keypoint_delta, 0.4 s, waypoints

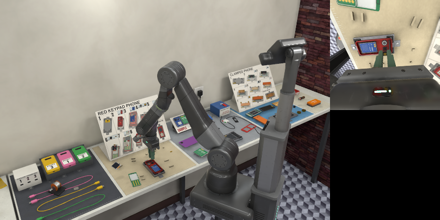R -106 1047 1415, 0 100 0, -52 0 85, 11. Base. Camera 1931, -1 47 88, 100 3 0

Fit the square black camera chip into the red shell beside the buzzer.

R500524500498500503502500496 B500500500
